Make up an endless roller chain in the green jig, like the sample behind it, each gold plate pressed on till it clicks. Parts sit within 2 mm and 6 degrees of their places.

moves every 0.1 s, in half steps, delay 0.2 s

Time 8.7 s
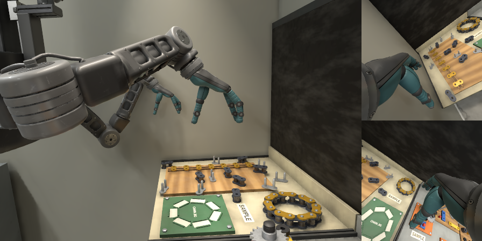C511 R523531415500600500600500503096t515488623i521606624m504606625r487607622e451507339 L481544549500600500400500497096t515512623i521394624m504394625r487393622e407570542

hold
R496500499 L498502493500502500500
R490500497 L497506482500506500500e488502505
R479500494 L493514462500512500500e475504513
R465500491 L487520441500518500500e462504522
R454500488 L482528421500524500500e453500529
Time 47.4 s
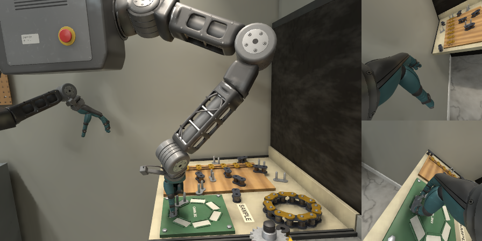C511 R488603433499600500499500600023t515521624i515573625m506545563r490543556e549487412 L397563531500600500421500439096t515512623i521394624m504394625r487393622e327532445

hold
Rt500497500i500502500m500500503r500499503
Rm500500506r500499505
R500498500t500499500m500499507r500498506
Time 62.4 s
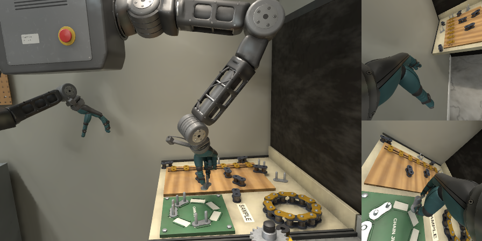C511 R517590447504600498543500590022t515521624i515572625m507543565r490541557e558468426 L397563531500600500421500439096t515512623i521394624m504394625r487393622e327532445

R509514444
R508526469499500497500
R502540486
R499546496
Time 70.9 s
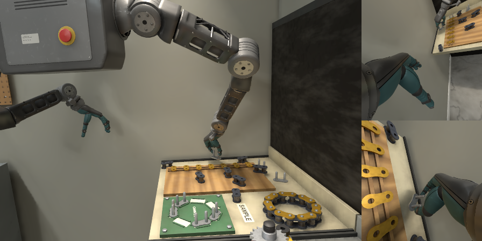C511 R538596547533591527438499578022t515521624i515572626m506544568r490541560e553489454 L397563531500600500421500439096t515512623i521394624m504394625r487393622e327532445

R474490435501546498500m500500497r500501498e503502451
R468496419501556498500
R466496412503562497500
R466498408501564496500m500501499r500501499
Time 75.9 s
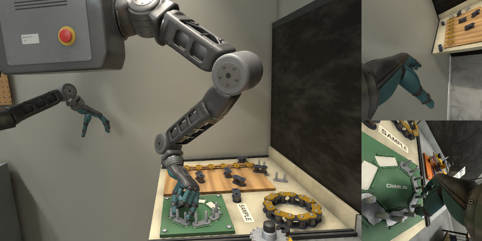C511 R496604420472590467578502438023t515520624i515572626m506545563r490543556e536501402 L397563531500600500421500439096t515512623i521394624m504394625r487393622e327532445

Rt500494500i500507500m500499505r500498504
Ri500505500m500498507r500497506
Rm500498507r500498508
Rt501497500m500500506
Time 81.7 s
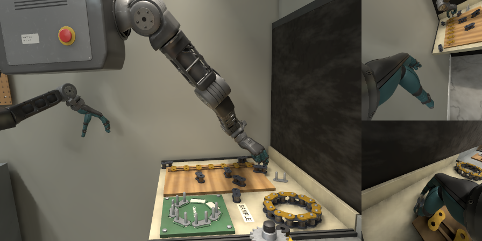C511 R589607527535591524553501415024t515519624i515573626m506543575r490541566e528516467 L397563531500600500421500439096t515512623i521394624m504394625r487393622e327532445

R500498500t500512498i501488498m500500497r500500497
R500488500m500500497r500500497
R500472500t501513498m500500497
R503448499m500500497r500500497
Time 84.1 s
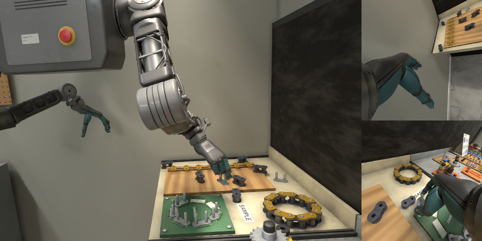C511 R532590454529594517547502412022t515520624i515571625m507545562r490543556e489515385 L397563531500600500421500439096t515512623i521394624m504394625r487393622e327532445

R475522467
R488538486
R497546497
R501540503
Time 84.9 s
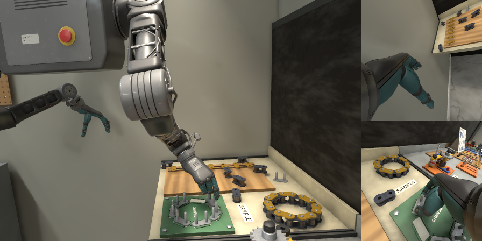C511 R522600441528594517545502411022t515520624i515571625m507545562r490543556e483511379 L397563531500600500421500439096t515512623i521394624m504394625r487393622e327532445

hold
hold
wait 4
R501504498498494499500
R503508497498490499500e516494496
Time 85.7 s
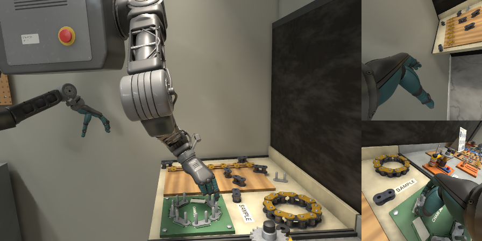C511 R522601441528595516545502411022t515520624i515571625m507545562r490543556e483511380 L397563531500600500421500439096t515512623i521394624m504394625r487393622e327532445

R503508497498492499500
R502506501
R501506503503500497500
R500504500504500493500
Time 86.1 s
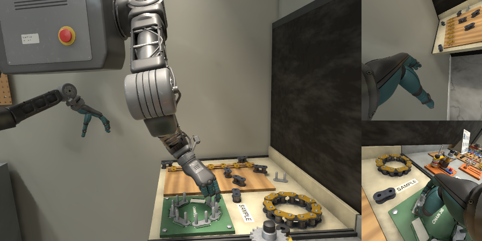C511 R522602441528595517550501413022t515520624i515571625m507545562r490543556e485510379 L397563531500600500421500439096t515512623i521394624m504394625r487393622e327532445

R497504497505500489500
R492506498509500486500t501509498i501491498
R493504496505500489500t500503500i500497500
Rt500499500i500501500
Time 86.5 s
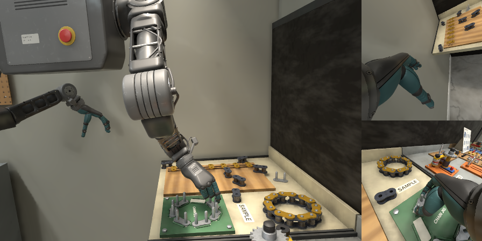C511 R522603441533592520550501413022t515521624i515571625m507545562r490543556e484510379 L397563531500600500421500439096t515512623i521394624m504394625r487393622e327532445

Rt499497500i500503500
Rt499495500i500505500
Rt500495500i500506500m500499505r500498504
Rt500497500i500504500m500499506r500499505
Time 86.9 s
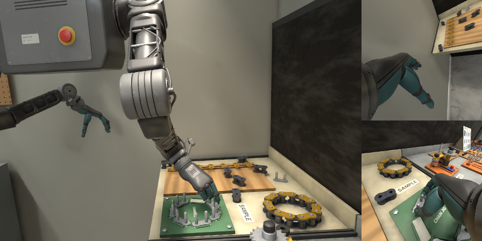C511 R522604441536591521550500413026t515518625i515574625m507545562r490543556e483510379 L397563531500600500421500439096t515512623i521394624m504394625r487393622e327532445

Rm500500506r500500506
Rm500500506r500499506
Rm500500506
Rr500499504
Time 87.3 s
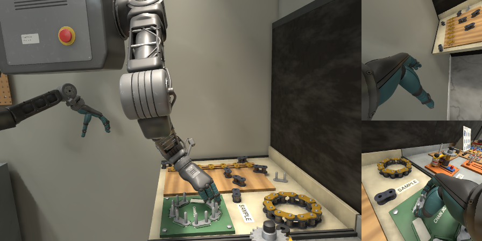C511 R522604441536591521550500413032t515514625i515579625m507544569r490542561e483510379 L397563531500600500421500439096t515512623i521394624m504394625r487393622e327532445

hold
Rt500501500r500500501
hold
R500492500
R500480500
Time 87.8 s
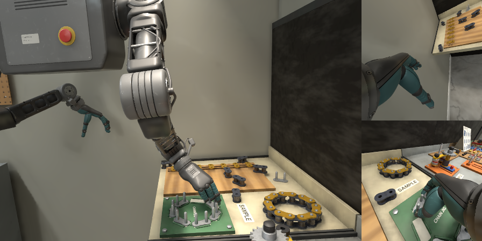C511 R522604441536591521550500413032t515514625i515579625m507544574r490541566e483510379 L397563531500600500421500439096t515512623i521394624m504394625r487393622e327532445

R500464500e504484487
R500452500e505480483
R500458500e503482484
R500472500
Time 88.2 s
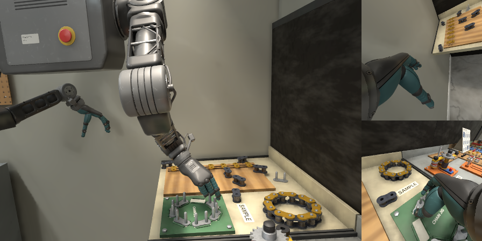C511 R522598441536591521550501413031t515515625i515579625m507544574r490541566e483508377 L397563531500600500421500439096t515512623i521394624m504394625r487393622e327532445

R500486500
hold
hold
hold
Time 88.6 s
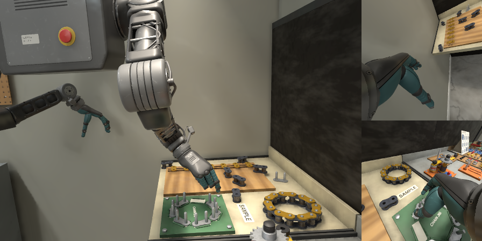C511 R522593441536591521550500413031t515515625i515579625m507544574r490541566e483506375 L397563531500600500421500439096t515512623i521394624m504394625r487393622e327532445

Re515498500
Re539496502
R502500501e555494504
Re559494506
Re548496507
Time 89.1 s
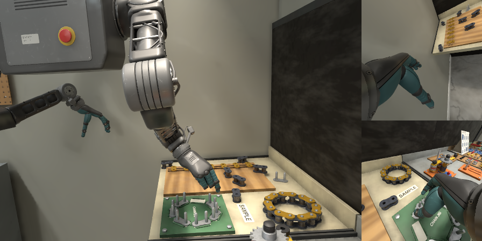C511 R522593441537591521550500413031t515515625i515579625m507544574r490541566e487505375 L397563531500600500421500439096t515512623i521394624m504394625r487393622e327532445

hold
hold
hold
R510500507499498502500
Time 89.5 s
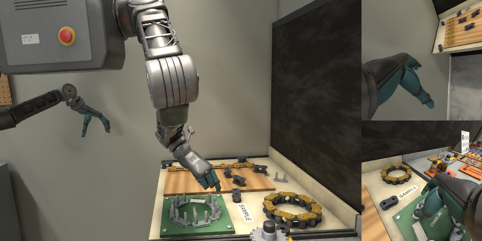C511 R522593441537591521550500413031t515515625i515579625m507544574r490541566e496504376 L397563531500600500421500439096t515512623i521394624m504394625r487393622e327532445

R524500516499494504500e499506504
R546500529496490507500e489514509
R565502541493486508500e485524516
R586502554493482510500e481540528
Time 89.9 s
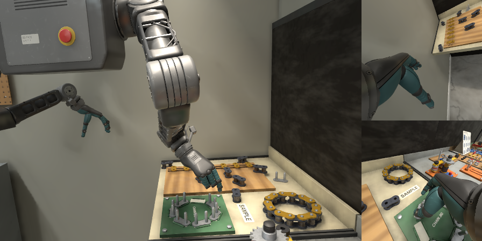C511 R524593443535591522552501414031t515515625i515579625m507544574r490541566e496505377 L397563531500600500421500439096t515512623i521394624m504394625r487393622e327532445

R598502562492478512500e498546539
R601500565490478514500
R605500566490478514500
R607500567490476514500e585516558
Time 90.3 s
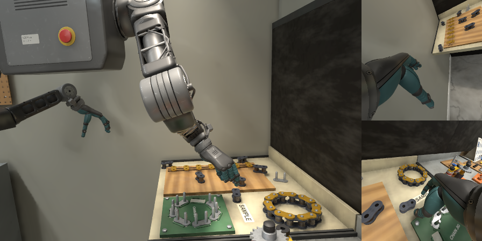C511 R541593453525595520562501422031t515515625i515579625m507544574r490541566e494512382 L397563531500600500421500439096t515512623i521394624m504394625r487393622e327532445

R603500565488476511500e587510563
R603500565488478511500e584506568
R603502567488478511500e578502574
R603500567486478510500e574498579
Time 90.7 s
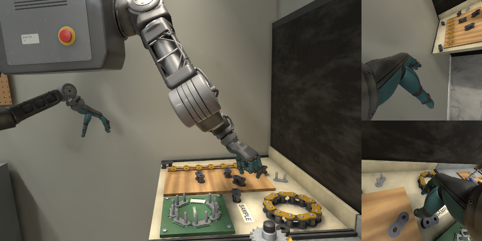C511 R563594467512598515575501434031t515515625i515579625m507544574r490541566e511517395 L397563531500600500421500439096t515512623i521394624m504394625r487393622e327532445

R601500565487478509500e568494584
R594502561487480507500e557492580
R581504550489482507500
R560512537492486504500
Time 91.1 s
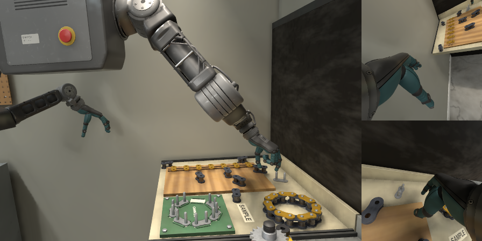C511 R584594482503600507584502447031t515515625i515579625m507544574r490541566e527517412 L397563531500600500421500439096t515512623i521394624m504394625r487393622e327532445

R538520524495490503500
R517524512
R505518504
hold
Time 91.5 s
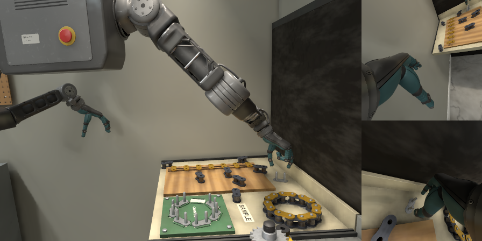C511 R598597490498600500590502456031t515515625i515579625m507544574r490541566e533516426 L397563531500600500421500439096t515512623i521394624m504394625r487393622e327532445

hold
hold
hold
hold
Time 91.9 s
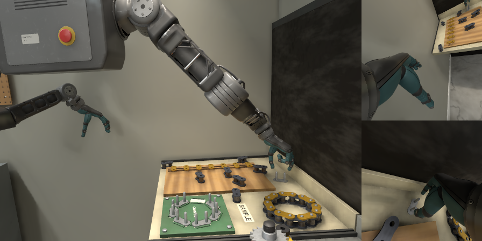C511 R598599491498600500590502456031t515515625i515579625m507544574r490541566e533517428 L397563531500600500421500439096t515512623i521394624m504394625r487393622e327532445

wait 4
R500510500501500498500
R498522499
R498528499501498498500
R500528500t500501500i500499500
R500522500t500505500i500495500m500500499r500500499
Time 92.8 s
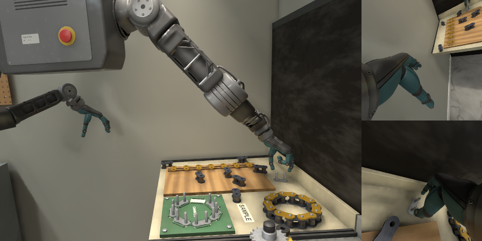C511 R598601491499600500590501456031t515515625i515579625m507544574r490541566e532517429 L397563531500600500421500439096t515512623i521394624m504394625r487393622e327532445

R500516500m499500500r500499500
R500508500t500505500i500495500
Rt500504500i500495500m500500501r500500501
R500500500t500504500
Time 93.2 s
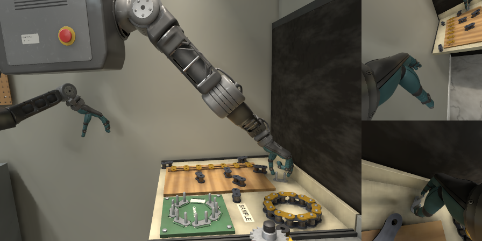C511 R598606491499600501590501457026t515518625i515575625m506544573r490540565e531519431 L397563531500600500421500439096t515512623i521394624m504394625r487393622e327532445

Rt500503499
Rt501507498i501492498m500500498r500500497
R500498500t501511498i502489498m500500497
R500488500m500500497r500500497
R500472500t500512498i501489498m500500497r500500497
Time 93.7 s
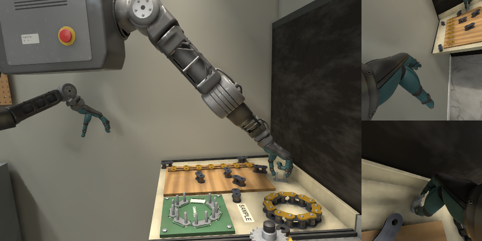C511 R598607491499600501590501457023t515520624i515572625m506544573r490540565e531519431 L397563531500600500421500439096t515512623i521394624m504394625r487393622e327532445

R500448500m500500497r500500497
R496432499m500500497r500500497e519476466
R485436493
R467452486497498501500t501511498m500500497r500501497
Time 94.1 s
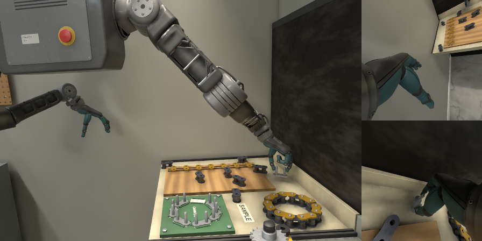C511 R598599491500600501590501457022t515521624i515572625m506544569r490540561e532517428 L397563531500600500421500439096t515512623i521394624m504394625r487393622e327532445

R437476474497494501500
R415492463497492501500
R399502454497492503500m500500497r500501498
R391502454495492503500e469490432
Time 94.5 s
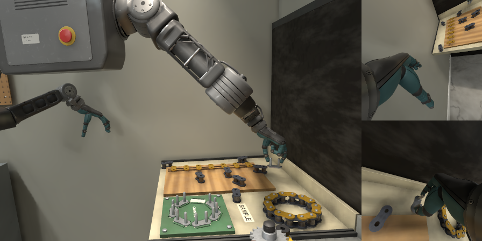C511 R588590486500600500592500460022t515521624i515572625m506544566r490541558e533514418 L397563531500600500421500439096t515512623i521394624m504394625r487393622e327532445

R387502453495492503500e469486436
R386500450495492503500m500501499r500501499e465486437
R386500450495492503500e464486441
R386502450497492501500e464484447
